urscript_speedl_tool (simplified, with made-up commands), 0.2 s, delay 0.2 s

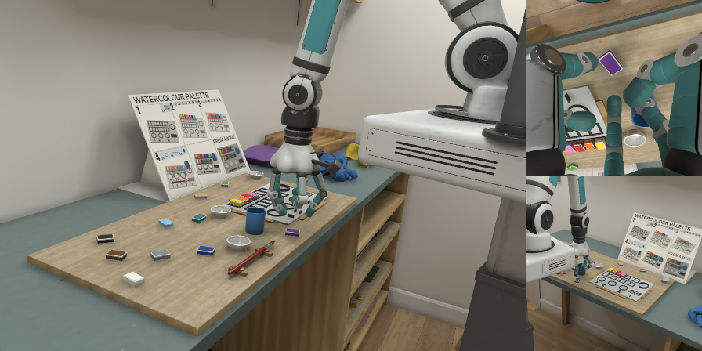R 88 329 932, 0 100 0, -100 0 10, 35, tips 0 -41 147, 26 -8 108, 11 15 146, -11 15 147, -26 -8 109. Base. Camera 406, 2 27 96, 100 -9 0

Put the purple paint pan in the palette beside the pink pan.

speedl(in_tool([0.004, 0.004, 0.092, -0.01, 0.02, 0.00]), a=5)
rq_move(197)
set_thumb([0.000, 0.000, 0.000])
set_index([0.000, 0.000, 0.000])
set_middle([0.000, 0.000, 0.000])
set_ring([0.000, 0.000, 0.000])
set_little([0.000, 0.000, 0.000])
set_base([0.000, 0.000, 0.00])
